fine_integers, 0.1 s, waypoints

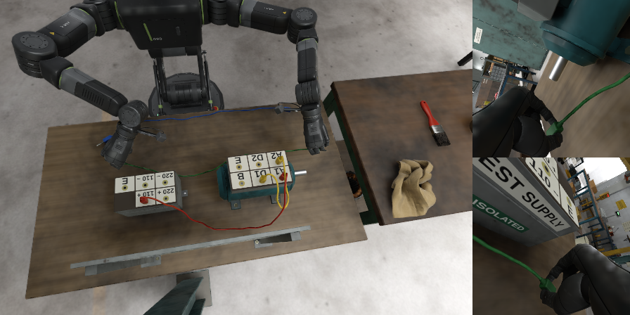R 624 -201 831, -11 -36 -93, 89 -46 7, 4, tips 15 32 124, 16 59 126, 6 44 64, -10 41 57, -22 41 52. L 676 497 856, 16 40 -90, -98 16 -10, 5, tips 15 -31 124, 16 -58 125, 7 -44 67, -10 -41 59, -22 -40 54. Base. Camera 962 112 1647, -34 11 -93, 15 99 6
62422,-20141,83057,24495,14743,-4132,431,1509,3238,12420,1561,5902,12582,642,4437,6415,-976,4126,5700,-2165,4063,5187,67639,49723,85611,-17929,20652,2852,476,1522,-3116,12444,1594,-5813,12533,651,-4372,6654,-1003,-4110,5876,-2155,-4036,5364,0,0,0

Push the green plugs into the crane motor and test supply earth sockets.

62276,-19584,87270,26465,13386,-315,0,1602,3879,12216,1673,5266,12359,642,4437,6515,-976,4226,5800,-2131,4061,5221,66710,45790,94476,-20548,19387,-707,92,1604,-3717,12222,1691,-5316,12338,647,-4450,6575,-1014,-4133,5840,-2133,-4097,5349,23,0,-1
